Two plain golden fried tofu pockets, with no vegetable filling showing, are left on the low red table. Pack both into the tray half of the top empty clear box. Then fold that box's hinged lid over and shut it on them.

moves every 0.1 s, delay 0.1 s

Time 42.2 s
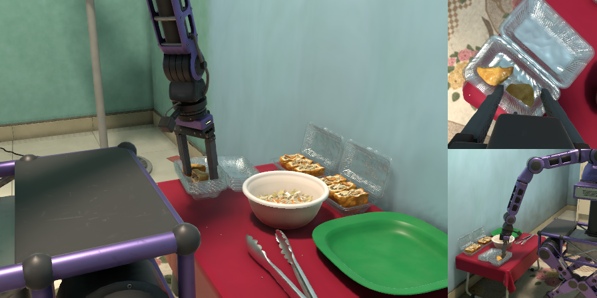C521 R487603478510598514581500441063e462460438

hold
R499497499
R499493499
R500484500
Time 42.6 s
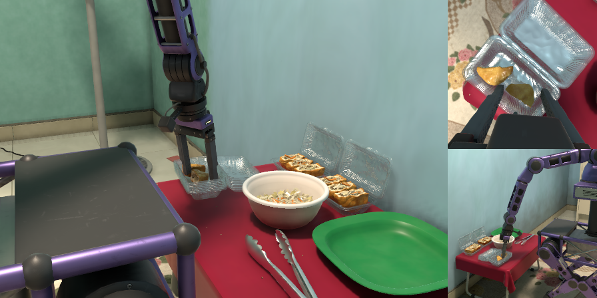C521 R487602478510599514581500441063e462458438

R501477500500500500497
R504474499500502500500
R509475498500506500491
R520485498499512500500
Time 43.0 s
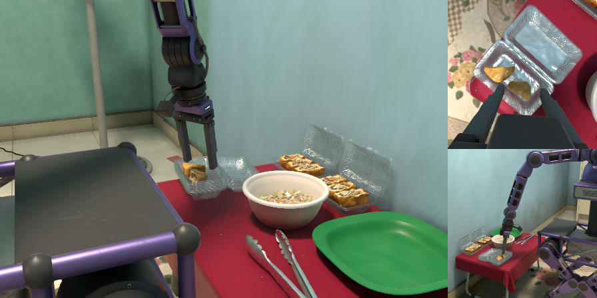C521 R488594478510598514580500440060e462450439

R530498498499518500487
R538509497499523500500
R544514498500525499489
R543516498500525499500
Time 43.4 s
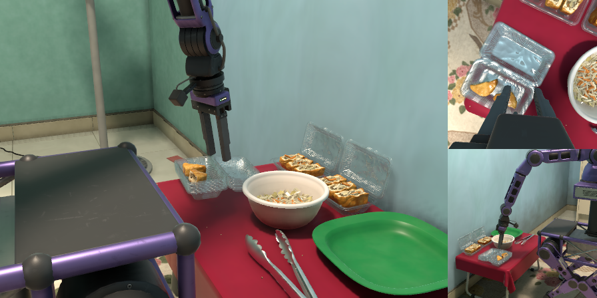C521 R502592477514599509558499419032e465456436

R539514498499523500496
R529510498499517500500
R519507499500511499500
R509503500
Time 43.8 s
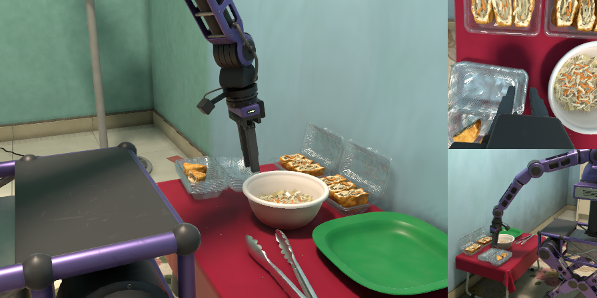C521 R517598476516599503532498405024e466470432

R503501499
hold
hold
hold
